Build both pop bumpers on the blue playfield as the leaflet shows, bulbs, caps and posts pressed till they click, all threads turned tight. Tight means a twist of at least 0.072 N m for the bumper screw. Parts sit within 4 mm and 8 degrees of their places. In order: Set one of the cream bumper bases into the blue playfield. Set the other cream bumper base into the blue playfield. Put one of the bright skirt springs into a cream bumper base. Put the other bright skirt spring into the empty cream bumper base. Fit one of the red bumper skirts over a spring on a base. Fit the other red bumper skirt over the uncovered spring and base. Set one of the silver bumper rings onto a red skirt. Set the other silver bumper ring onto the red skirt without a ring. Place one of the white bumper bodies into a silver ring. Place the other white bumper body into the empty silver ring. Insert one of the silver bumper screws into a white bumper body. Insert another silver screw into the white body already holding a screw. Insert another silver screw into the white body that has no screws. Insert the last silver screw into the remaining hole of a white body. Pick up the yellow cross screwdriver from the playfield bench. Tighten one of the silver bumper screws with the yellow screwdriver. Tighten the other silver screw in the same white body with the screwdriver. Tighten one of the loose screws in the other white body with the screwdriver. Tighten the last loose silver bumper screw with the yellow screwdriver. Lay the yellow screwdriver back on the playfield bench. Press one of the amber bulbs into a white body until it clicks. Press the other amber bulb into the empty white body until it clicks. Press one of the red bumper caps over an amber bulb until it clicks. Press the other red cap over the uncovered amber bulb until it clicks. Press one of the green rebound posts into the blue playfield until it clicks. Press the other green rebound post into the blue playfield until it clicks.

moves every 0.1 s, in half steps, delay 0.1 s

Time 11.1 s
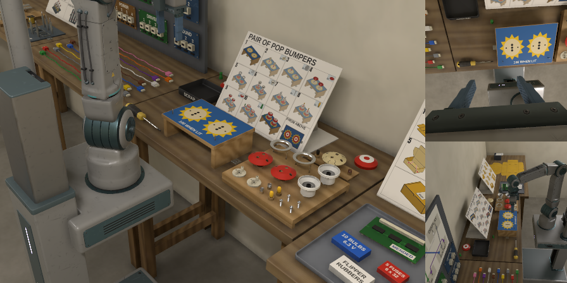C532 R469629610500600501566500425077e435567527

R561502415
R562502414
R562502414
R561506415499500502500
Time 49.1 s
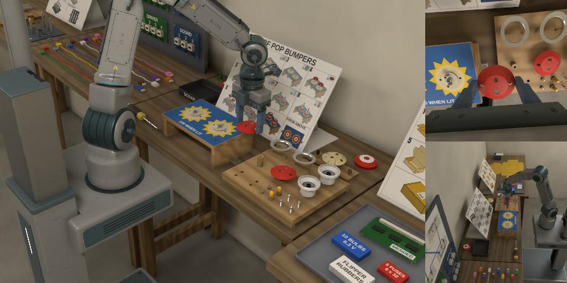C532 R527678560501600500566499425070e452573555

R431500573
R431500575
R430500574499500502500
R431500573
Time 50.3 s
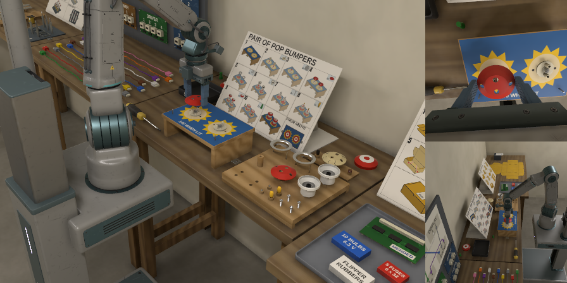C532 R489680601501600500566499425070e436570552

hold
hold
R500502500
R499506502
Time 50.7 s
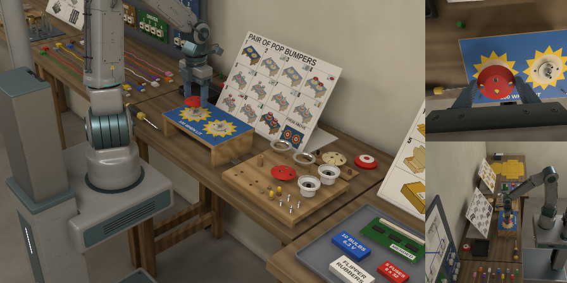C532 R489681601501600500566499425070e436570553

R499510502
R499510502
R500510500
R500512500
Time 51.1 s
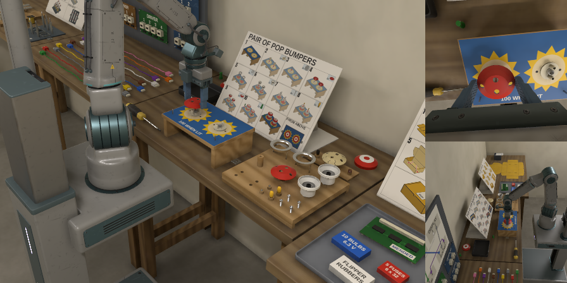C532 R488682602501600500566499425070e435571554

R500512500
R500512500
R500510500
R500510500
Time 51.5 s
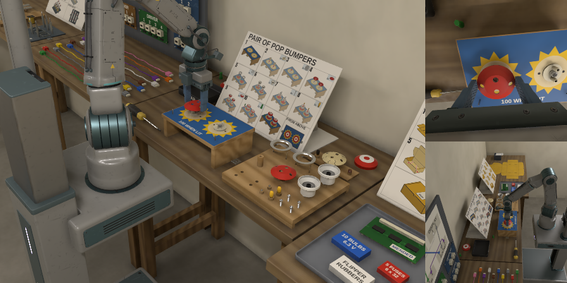C532 R488685602501600500566499425070e435571557

R500512500
R501512498
R500510500
R500510500
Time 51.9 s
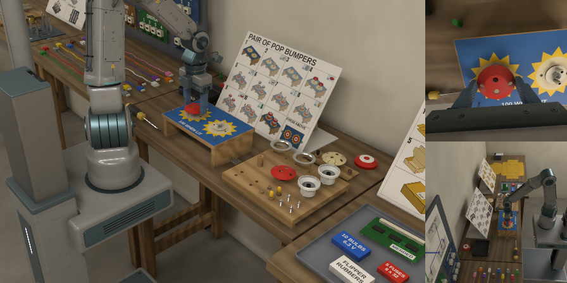C532 R488688602501600500566499425070e436572559

R500512500
R502512501
R500510500
R500508500
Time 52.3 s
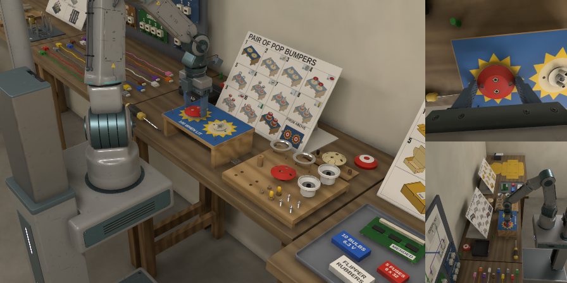C532 R488690602501600500566499425070e436573561

hold
R500500500
hold
hold
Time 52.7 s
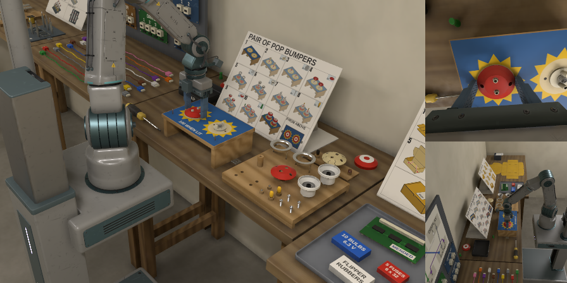C532 R488691602501600500566499425070e436573562

hold
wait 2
R500500500500500500510
hold
hold
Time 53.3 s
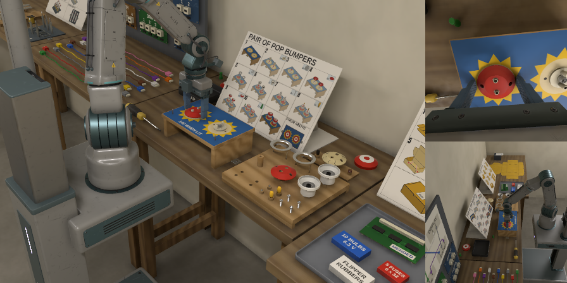C532 R488691602501600500566499425080e436573562

hold
hold
R500486500
R501468498
R509466489
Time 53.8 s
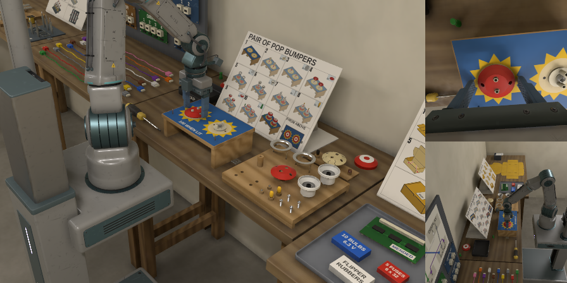C532 R488689602501600500566499425080e436573561

R522476477
R540488455
R558496437
R569500425
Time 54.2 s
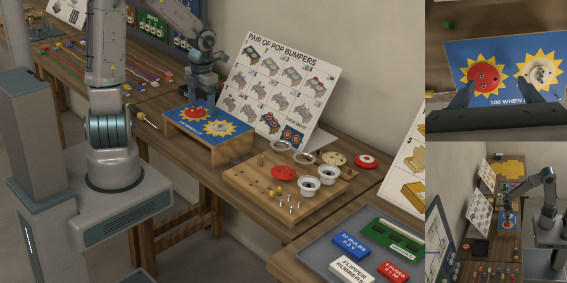C532 R495684595501600500566499425080e438571555

R571500422
R573500420
R575500420e531508516
R574500421e534510521
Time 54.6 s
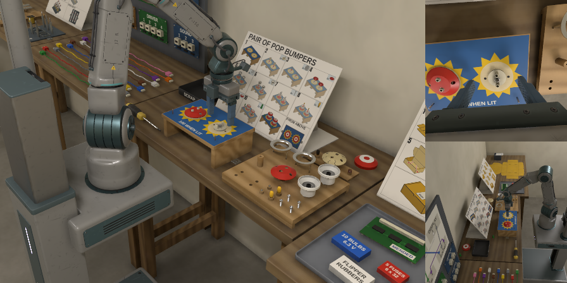C532 R511684577501600500566499425080e444571554

R571500422e543512520
R573500420e550514516
R575500420e557518514
R574500421e561520512
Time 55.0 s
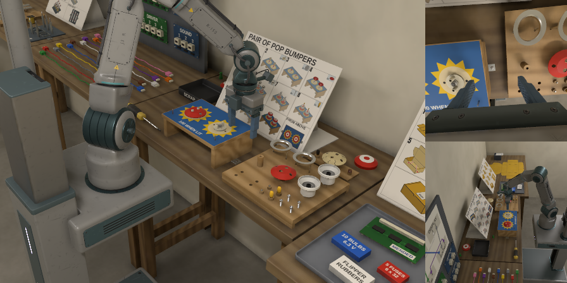C532 R525684562501600499566499425080e453574558

R573500420e564522507
R573500420e568526503
R575500420e571528497
R566512430e569530496
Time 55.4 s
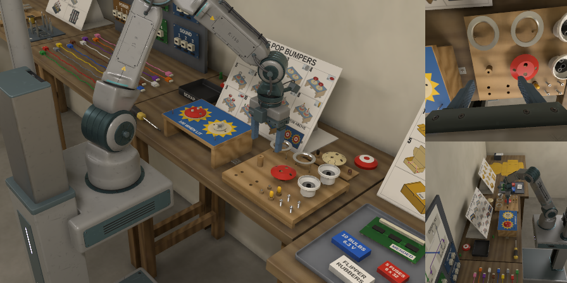C532 R543685542500600499566499425080e467579560

R553530443e566534496
R534540463e552530500
R515542482
R504528495
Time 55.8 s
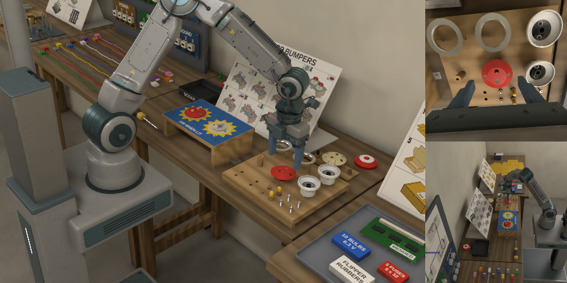C532 R553691531500600499566499425080e482585559

R500512500
hold
hold
R500510500
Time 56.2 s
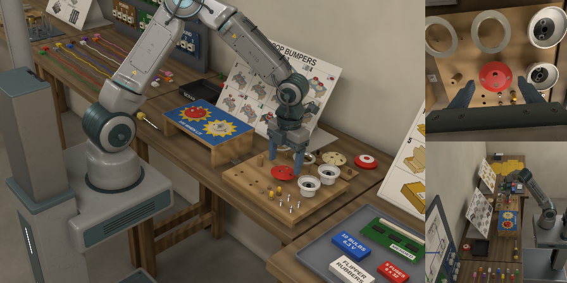C532 R553694531500600499566499425080e484587559

R500524500501500498500
R502528501
R500524500
R500514500
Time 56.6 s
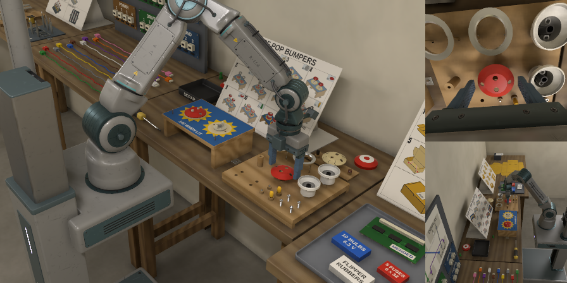C532 R553699531501600499566499425080e486588559

hold
R500500500
R497500500500500500485
hold
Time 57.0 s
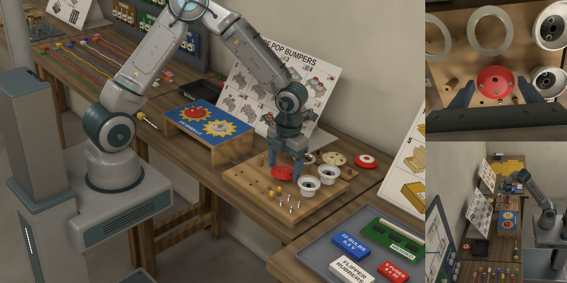C532 R553700531501600499566499425080e487589559

R500500500
hold
R500496500
R500484500
R500464500
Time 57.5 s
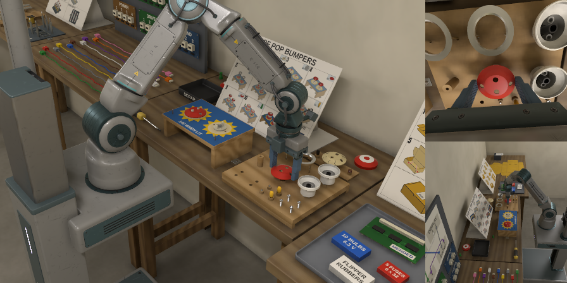C532 R553699531501600499566499425070e486589559

R499438502
R492418506e457470495
R478418523e442466498
R460434542e432464497
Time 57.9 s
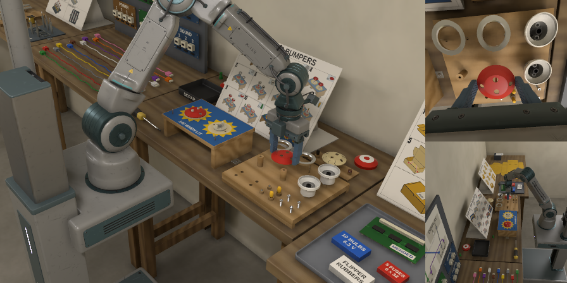C532 R552685532501600499566499425070e480584558

R443462559
R432484571
R428496576
R427500577502500501500
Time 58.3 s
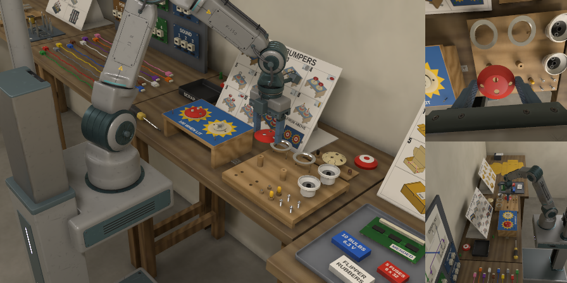C532 R541678544502600499566498425070e464576557

R426502576
R426502576500500503500e444484479
R427500577e451488477
R428500576e459488474
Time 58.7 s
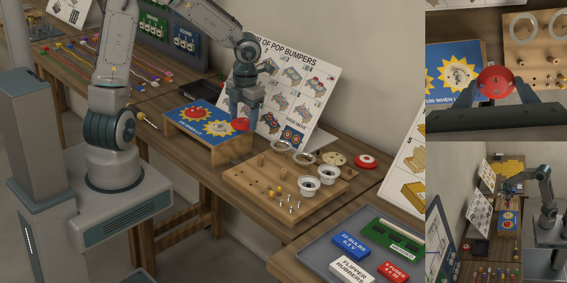C532 R523678563501600500566499425070e450571552

R434500570
R443502559
R462510542
R480516520
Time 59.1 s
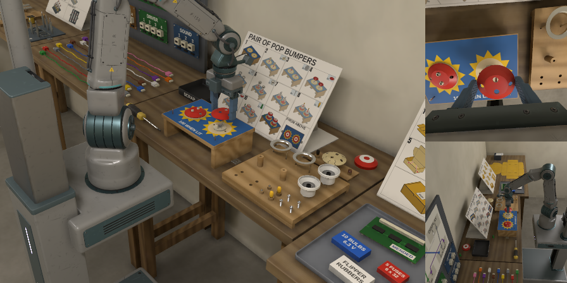C532 R509678577501600500566499425070e443569547

R494512508
hold
hold
R500500500
R500504500
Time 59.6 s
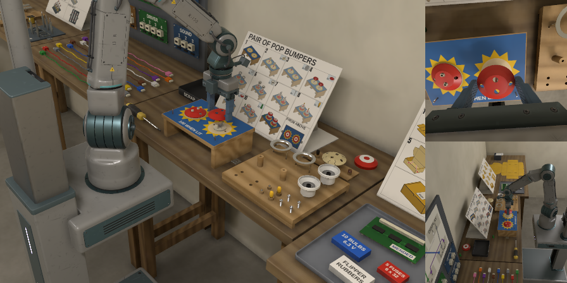C532 R508680579501600500566500425070e443570548

R503510500
R503512500
R503512500
R501510498
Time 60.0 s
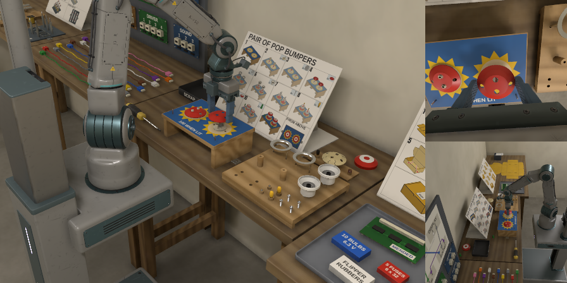C532 R508682579501600500566500425070e443570550

R500510500
R500510500
R500510500
R500512500
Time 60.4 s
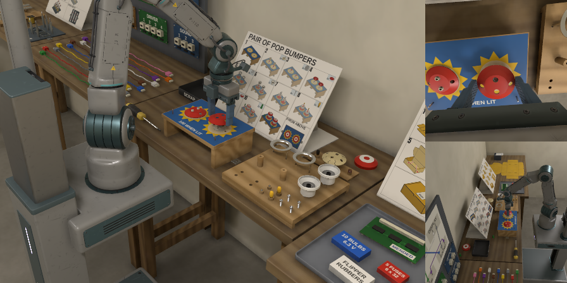C532 R508684579501600500566500424070e444571552

R500512500
R500510500
R500510500
R500512500
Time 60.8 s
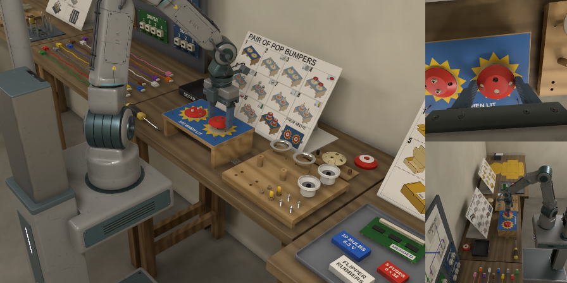C532 R508687579501600500566500425070e445571555

R500512500
R500510500
R500510500
R500512500
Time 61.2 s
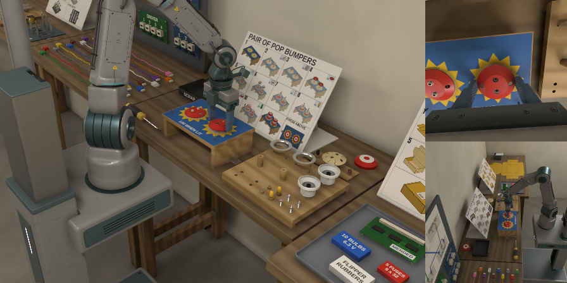C532 R508689579501600500566500425070e445572557

R500510500
hold
hold
R500500500501500498510
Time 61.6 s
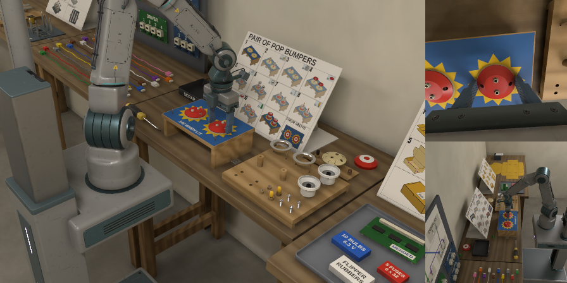C532 R508691579501600500566500425070e446573558

hold
hold
hold
hold
R501488498
